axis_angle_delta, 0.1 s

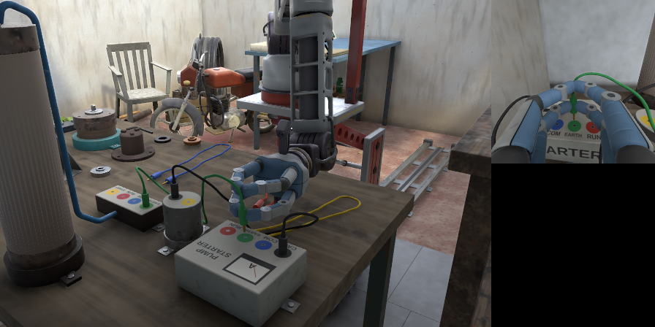R 973 371 116, 99 12 2, 12 -99 0, 0, tips 18 -3 144, 18 6 146, -18 10 145, -18 -10 146. Camera 1405 703 395, -73 -57 -38, -61 80 -1

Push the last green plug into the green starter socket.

position: 0.0 0.0 -0.1; gripper: 0.0; thumb: 0.0 1.3 -0.8; index: 0.0 -2.2 -1.3; middle: 0.0 -2.2 -1.1; ring: 0.0 2.3 -1.2
